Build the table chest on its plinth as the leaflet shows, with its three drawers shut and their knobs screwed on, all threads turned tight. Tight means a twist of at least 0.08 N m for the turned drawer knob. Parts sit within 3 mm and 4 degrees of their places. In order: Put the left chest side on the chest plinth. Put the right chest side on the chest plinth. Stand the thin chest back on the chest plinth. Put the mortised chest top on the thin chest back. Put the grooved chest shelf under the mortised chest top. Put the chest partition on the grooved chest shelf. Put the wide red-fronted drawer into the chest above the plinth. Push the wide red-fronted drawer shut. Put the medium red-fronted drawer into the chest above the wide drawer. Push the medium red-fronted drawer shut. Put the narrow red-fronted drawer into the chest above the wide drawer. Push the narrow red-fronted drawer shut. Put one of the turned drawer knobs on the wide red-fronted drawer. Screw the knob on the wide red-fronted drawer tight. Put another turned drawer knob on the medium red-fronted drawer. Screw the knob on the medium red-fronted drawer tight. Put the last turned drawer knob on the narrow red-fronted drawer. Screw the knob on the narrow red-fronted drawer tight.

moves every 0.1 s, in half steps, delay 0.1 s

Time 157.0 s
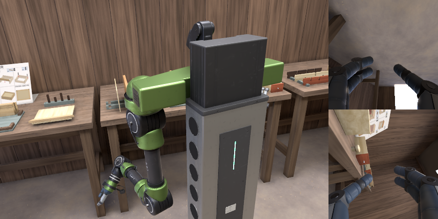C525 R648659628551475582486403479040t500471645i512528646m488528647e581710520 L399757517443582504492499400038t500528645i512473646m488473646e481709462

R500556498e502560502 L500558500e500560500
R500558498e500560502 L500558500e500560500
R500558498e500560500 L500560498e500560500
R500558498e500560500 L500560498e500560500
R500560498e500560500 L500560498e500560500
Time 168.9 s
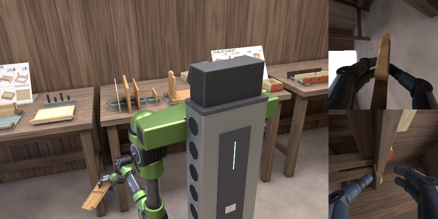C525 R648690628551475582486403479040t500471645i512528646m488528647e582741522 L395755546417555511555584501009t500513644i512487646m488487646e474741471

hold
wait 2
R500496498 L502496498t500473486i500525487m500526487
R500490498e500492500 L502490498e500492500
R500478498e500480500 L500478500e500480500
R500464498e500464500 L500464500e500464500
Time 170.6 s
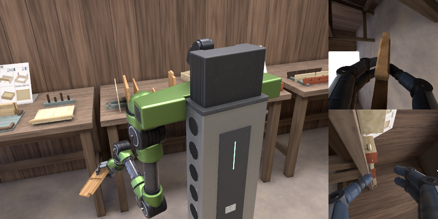C525 R648665628551475582486403479040t500471645i512528646m488528647e582718523 L396731546417554511555584501009t500514644i512487646m488487646e474719472

R500442498e498440498 L500442498e500440498
R500440498e500440500 L500440498e500440498
R500438498e500440500 L500440498e500440500
R500438498e500440500 L502438498e500440500
R500438498e500440500 L502438498e500440500
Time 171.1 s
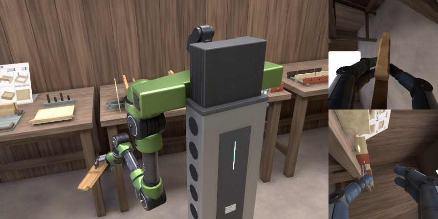C525 R648654628551475582486403479040t500471645i512528646m488528647e582707523 L395720546417554511555584501009t500514644i512487646m488487646e474708472

R500438498e500440500 L502438500e500440500
R500438498e500440500 L500438500e500440500
R500438498e500440500 L500438500e500440500
R500440498e500440500 L500440498e500440500
R500442498e500440498 L500440498e500440500
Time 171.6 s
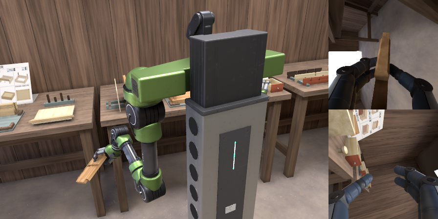C525 R648643628551475582486403479040t500471645i512528646m488528647e582696523 L396708546417554511555584501009t500514644i512487646m488487646e474696472

R500446498e496442496 L500446498e502440498
R500456498e494444492 L500454498e502444496
R500468498e496460494 L500468498e502458496
hold
hold
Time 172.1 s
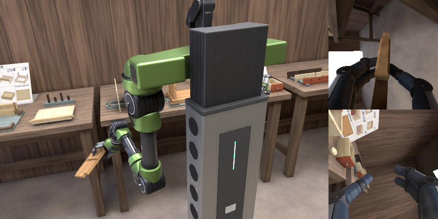C525 R648635628551475582486403479040t500471645i512528646m488528647e582686522 L396701546417554511555584501009t500514644i512487646m488487646e474687471

hold
hold
L500494498
R502490498e500492500 L500490498e500492500
R500480498e500482500 L500480498e500482500
R500466498e500468500 L500468498e500468500
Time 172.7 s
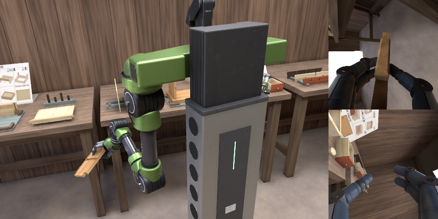C525 R648634628551475582486403479040t500471645i512528646m488528647e582685522 L396699546417554511555584501009t500514644i512487646m488487646e474686471

R500454498e500456500 L500454498e500456500
R500442496e502446502 L500440498t500474486m500526486e498448502
R500430496e506442508 L500428498e498442504
R500428498e506440508 L500426500e498442506
R500430498e504440506 L500432500e498440504
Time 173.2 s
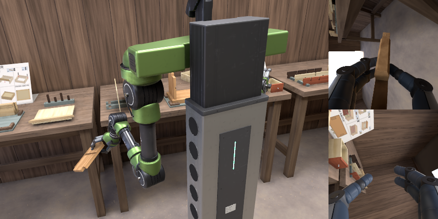C525 R648623628551475582486403479040t500471645i512528646m488528647e582676522 L395689546417554511555584501009t500514644i512487646m488487646e474676472

R500436498e502440504 L500436500e500440502
R500438498e502440502 L502438498e500440500
R502440498e500440500 L502440498e500440500
R502440498e500440500 L502440498e500440500
R502438498e500440500 L500438498e500440500
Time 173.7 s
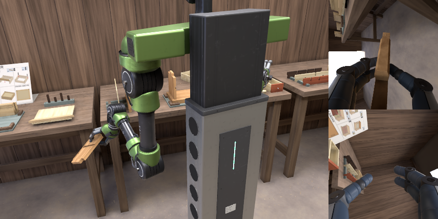C525 R648612628551475582486403479040t500471645i512528646m488528647e582664523 L396677546417554511555584501009t500514644i512487646m488487646e474665472

R500440498e500440500 L500440498e500440500
R500438498e500440500 L500438498e500440500
R500438498e500440500 L500438498e500440500
R500438498e500440500 L500438498e500440500
R500438496e500440500 L500438498e500440500
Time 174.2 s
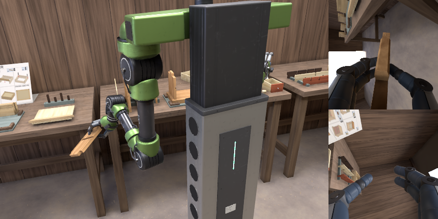C525 R648600628551475582486403479040t500471645i512528646m488528647e582653523 L396666546417554511555584501009t500514644i512487646m488487646e474654472

R500440496e500440498 L500440498e500440500
R500440496e500440500 L500440498e500440500
R500438498e500440500 L500438498e500440500
R500438498e500440500 L500438498e500440500
R500438498e500440500 L500438498e500440500
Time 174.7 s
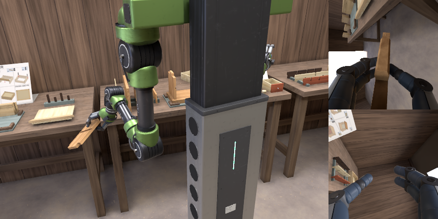C525 R648589628551475582486403479040t500471645i512528646m488528647e582642523 L396654546417554511555584501009t500514644i512487646m488487646e474642472

R500442498e498440498 L500442498e500440498
R500452498e494440492 L500450498t500474487i500526486e502440496
R500464498e494454492 L500462498e502452496
hold
hold
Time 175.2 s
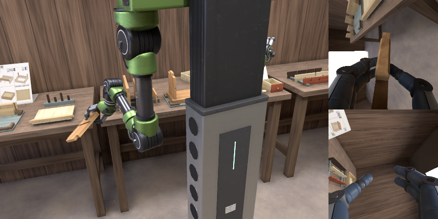C525 R648580628551475582486403479040t500471645i512528646m488528647e582631522 L395646546417554511555584501009t500514644i512487646m488488646e474632471

hold
hold
hold
B505494493
R500496496 B514482480
B524469465
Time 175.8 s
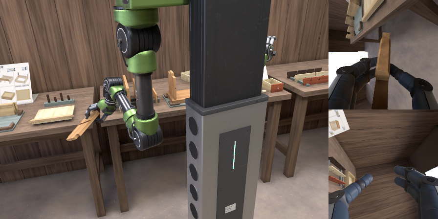C525 R652579627553474580485403478040t500471645i512528646m488528647e585631524 L398646551417555514555583500009t500514644i512487646m488488646e476632476

B530460456
B532458454
B529462459
B521472470
B511486484
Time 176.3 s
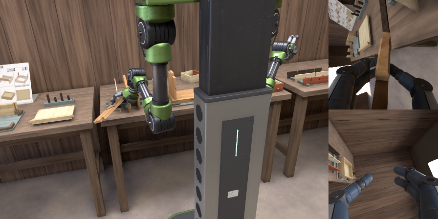C525 R689581632564475572483403482040t500471645i512528646m488528647e604631536 L426645593420554525554584491009t500514644i512487646m488488646e490632504

hold
hold
hold
hold
hold
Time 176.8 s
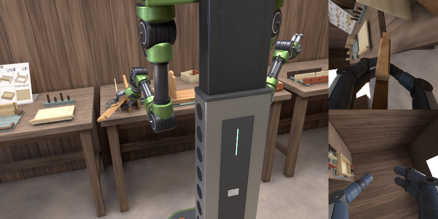C525 R688579629565474572483403481040t500471645i512528646m488528647e605631536 L425645593420555526554584491009t500514644i512487646m488488646e490632506

R506502502
hold
hold
hold
hold
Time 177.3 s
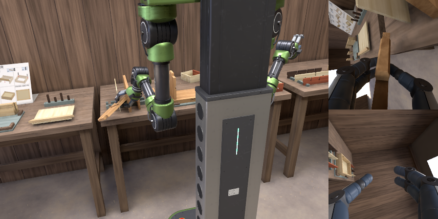C525 R689580629565475572483403481040t500471645i512528646m488528647e605631536 L426645593420554526554584491009t500514644i512487646m488488646e490632506

hold
hold
hold
L490478500504508500500
L482456501510516502500
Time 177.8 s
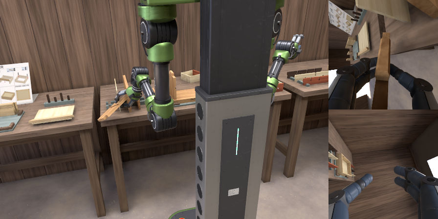C525 R689580630565475572483403481040t500471645i512528646m488528647e605631536 L426645593420554526554584491009t500514644i512487646m488488646e490632506

L472428507516526503500
L471410515522534503500
L481404523528538505500
L497408532532540505500
L519418539536540505500
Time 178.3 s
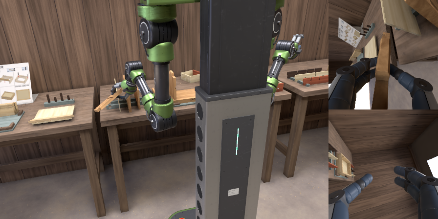C525 R689580629565475572483403481040t500471645i512528646m488528647e605631536 L422630597427548550551586492009t500514644i512487646m488488646e490632506

L536426545538538505500
L554434550540536503500
L566436554540536501500
L578438557542534498500
L588440559542532494500
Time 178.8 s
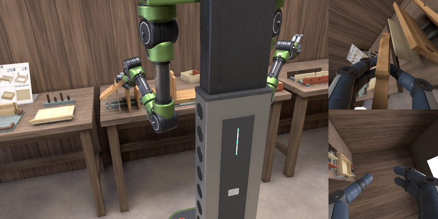C525 R689580629565475572483403481040t500471645i512528646m488528647e605631536 L432617608442531576549587502009t500514644i512487646m488488646e492632503

L598440558544532490500
L604438558544530488500
L612436556543530484500
L618436554541530479500
L622436554537530475500
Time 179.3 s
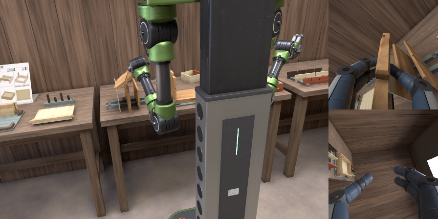C525 R689580629565475572483403481040t500471645i512528646m488528647e605631536 L452605620460512591559580515009t500514644i512487646m488488646e493631500

L624436552535528473500
L626436553529528471500
L628438555525528469500
L628440557519528469500
L630444559515528469500
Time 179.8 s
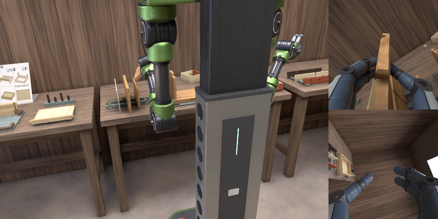C525 R689580629565475572483403481040t500471645i512528646m488528647e605631536 L476593631478500598575563517009t500514644i512487646m488488646e491632504

L630448563509526470500
L632452565503524470500
L632458569497522472500t500475488m500526486
L631464573493518472500
L631474577487514474500
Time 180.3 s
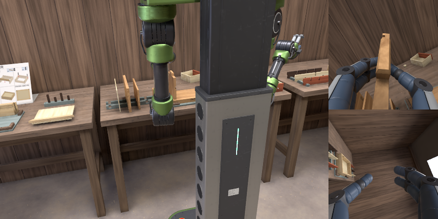C525 R689580630565475572483403481040t500471645i512528646m488528647e605631536 L501584644492500600588547507010t500514644i512487646m488488646e491630520

L631480579483510473500
L631490581479506473500
L629500581475500473500
L629516581471492473500
L627530577469486473500
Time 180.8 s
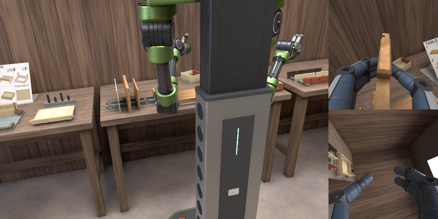C525 R689580630565475572483403482040t500471645i512528646m488528647e605631536 L526584659496515599595531499010t500514645i512487646m488488646e498625539

L626546571467480475500
L624560562467476475500
L618576550471474475500
L611592538473472475500
L603604526477472477500
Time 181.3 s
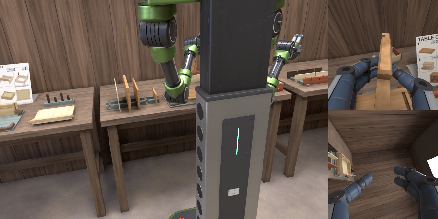C525 R689580630565475572483403482040t500471645i512528646m488528647e605631536 L549596672486536592598515509010t500514645i512488646m488488646e510617551

L597614517481472479500
L588618511483474481500
L576618507487478484500
L552604502490484490500
L528586499
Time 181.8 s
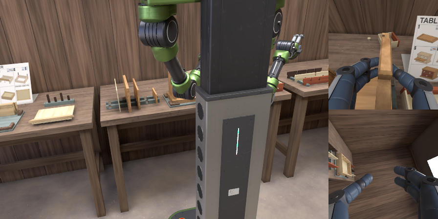C525 R689580630565475572483403482040t500471645i512528646m488528647e605631536 L565618675476549584597506524010t500514645i512488646m488488646e519614552

L510554498
L502528496
hold
hold
hold
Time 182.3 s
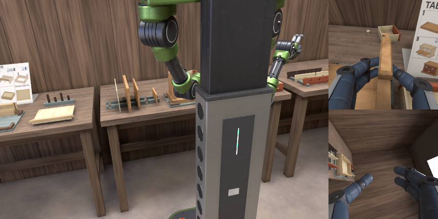C525 R689580630565475572483403481040t500471645i512528646m488528647e605631536 L567625675475550583597505526010t500514645i512488646m488488646e519614551

L498498498
L498498498500500498500
hold
L496504498500502496500
L494514498500506492500
L492524500500508492500
L492526500
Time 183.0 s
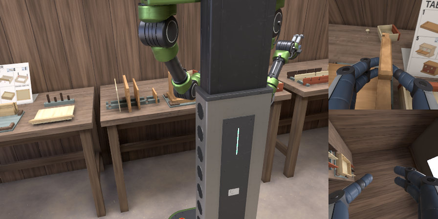C525 R689580630565475572483403481040t500471645i512528646m488528647e605631536 L567627675478551583597503524010t500514645i512488646m488488646e518615551

L494522498500504496500
L498518496
L500514496
hold
hold
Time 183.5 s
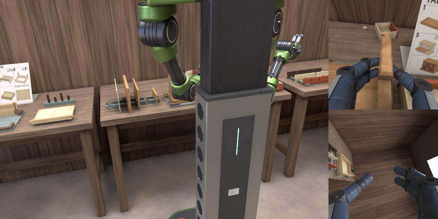C525 R689580629565475572483403481040t500471645i512528646m488528647e605631536 L566630675481551584598500522010t500514645i512488645m488488646e517616550

Lt500474486
hold
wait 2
L496502502
L496494502
L496486502
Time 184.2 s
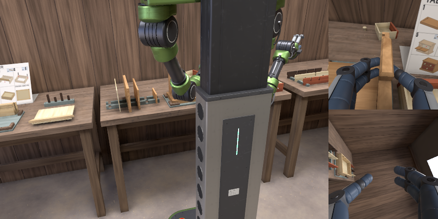C525 R689580629565475572483403481040t500471645i512528646m488528647e605631536 L566630675481551584598500522009t500515645i512488645m488488646e517616550

L498480500
L498474498
L500470496
hold
L498484496
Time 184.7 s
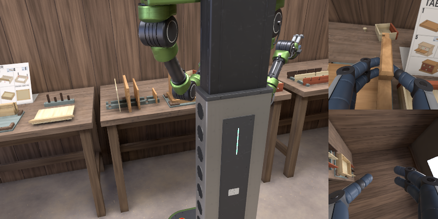C525 R689580630565475572483403481040t500471645i512528646m488528647e605631536 L566627675481551584598500522010t500515645i512488645m488488646e517615551

L498492498
hold
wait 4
L498496496
L498496494
hold
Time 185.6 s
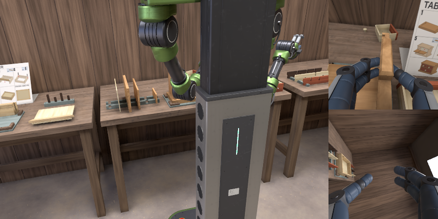C525 R689580630565475572483403481040t500471645i512528646m488528647e605631536 L566626675481551584598500522010t500515645i512488645m488488646e517615551

hold
L498496496
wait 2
L498510498498502500500
L498522498498502498500
L498526498
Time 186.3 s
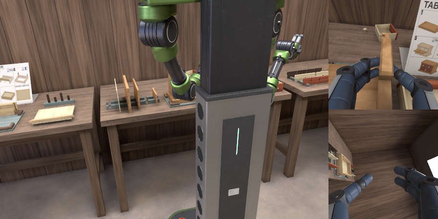C525 R689580630565475572483403481040t500471645i512528646m488528647e605631536 L566627675482552584598500521010t500515645i512488645m488488646e517615551

L498522498
L498516498
L498514498
L498510498
hold
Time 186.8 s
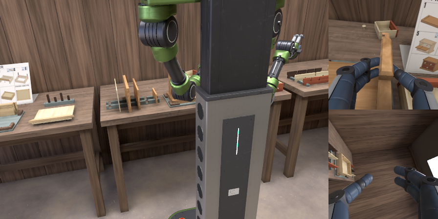C525 R689580630565475572483403481040t500471645i512528646m488528647e605631536 L566631675482552583598500521010t500515645i512488645m488488646e516616550

hold
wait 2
L500504496
L500510496
L500516496
L500516496t500479491i500519491m500519491
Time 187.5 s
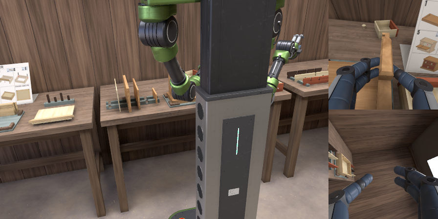C525 R689580630565475572483403481040t500471645i512528646m488528647e605631536 L566633675482552583598500521010t500515645i512488645m488488646e516616550

L500514496t500493497i500507497m500507497
Lt500501500i500499500m500499500
Lt500502500i500498500m500498500
L498504498498500500500t500503500i500497500m500497500
Lt500504500i500496500m500496500
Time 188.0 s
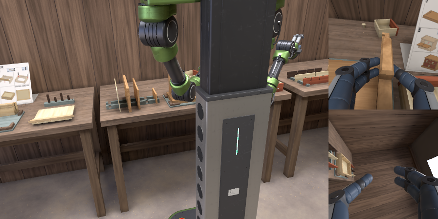C525 R689580629565475572483403481040t500471645i512528646m488528647e605631536 L566635675482552584598500521014t500517645i512486646m488486646e516616550

Lt500509500i500491500m500490500
Lt500506500m500492500
Lm500494500
R496498498 L498492496
R484502503502492498500t500504499i500497499m500497499 L498474496i500499500
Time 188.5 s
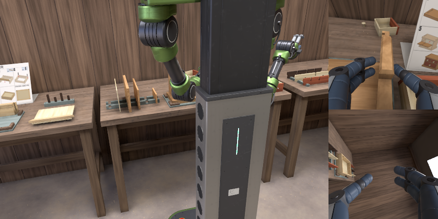C525 R689580630565475572483403481040t500471645i512528646m488528647e605631536 L566635675482553583598500521030t500525645i512477646m488477646e516616550

R470508511504484494500t500500501i500501500m500499500 L498446498
R449516520508472492500t500505499i500496500m500496499 L494412500502502504500i500499500
R435522530510462488500t500499501i500500501m500500501 L488388504502502508500t500498501i500502501m500502501
R423526535514456487500t500499500 L470394509503506520500t500494498i500504499m500505499
R417528537514452487500 L453414516503510534500t500498500i500502500m500502500
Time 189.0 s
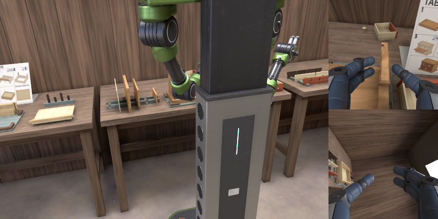C525 R682582634553469579482405475035t500474645i512526646m488526646e600632532 L565622675482552584598502520030t500524645i512477646m488477647e517614552

R415530537514452487500i500501500m500501500 L439440522504514544500t500491497i500506498m500507498
R415528539515450485500 L433454526504516548500t500484494i500512496m500513496
R415528539515450485500 L429464525504518548500t500499500i500501500m500502500
R415528539517450485500 L425468525504518550500t500507503i500496502m500495502
R415528539516450487500 L423472525504518550500
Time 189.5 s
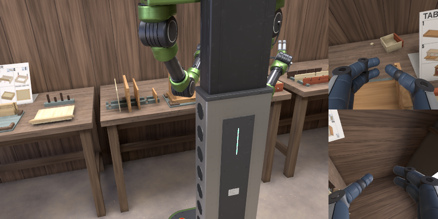C525 R665588642523458588484409461038t500472645i512527647m488527647e597632528 L554611680477543587595529511010t500513642i512485644m488486645e515612557

R415528539514450487500 L419476527504518550500
R414526541515450485500 L415478527502518550500m500498500
R414526541515450485500 L413480525502518550500
R414526541515450485500 L411484523500518548500
R414528541515450485500 L411488521500520548500
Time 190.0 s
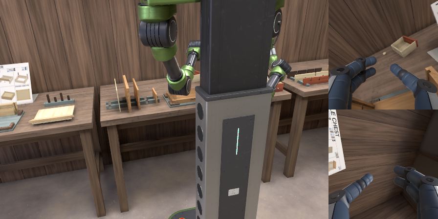C525 R648594650490449585490415448038t500472645i512527647m488527647e599632530 L539607686475533591581559501026t500522646i512479646m488479647e510611560

R412528543515450485500 L409490521498520548500
R414526543515450485500 L409492519498520548500
R414526543515450485500 L407494517496520548500
R414526543515450485500 L407496513496520548500
R412528545515452485500 L406498511494522548500
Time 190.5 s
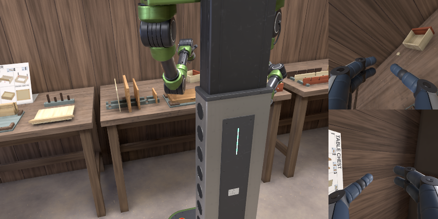C525 R631599659459444572501421439038t500472645i512527647m488527647e606631540 L522605690478526594558581491026t500522646i512479646m488479647e504611562

R412526545514452487500 L408500507492522548500
R414526543514452487500 L406504505490524548500
R418524541514454487500 L406504503490524548500
R433520534510462488500 L406506499488524546500
R447514526508470490500 L406506495488524546500
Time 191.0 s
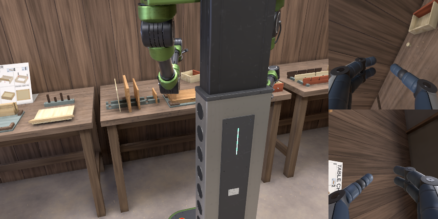C525 R615605667434443549515427434038t500472645i512527647m488527647e612627554 L504606692485525596528594480026t500522646i512479646m488479647e497611564

R465508515 L406506491486524544500
R482502505502490496500 L406506489486526544500
L406508485484526543500
R496498498 L407508483483526541500
L407508479483526541500
